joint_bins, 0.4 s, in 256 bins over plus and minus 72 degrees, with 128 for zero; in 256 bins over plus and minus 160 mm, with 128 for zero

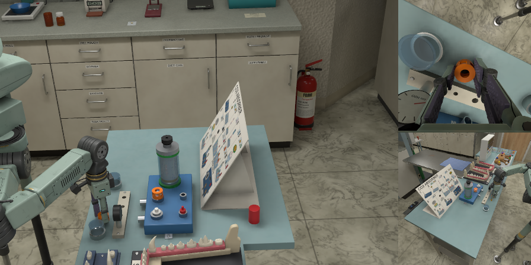R joints 55 95 -75 142 -75 96 -147, 504 83 27, 0 0 -100, -82 57 0, 33. Torso joints 611. Base. Camera 1444 -910 1090, -43 75 -50, 87 49 -3

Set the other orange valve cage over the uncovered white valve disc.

122 133 135 122 136 130 133 66 128 128 128 128
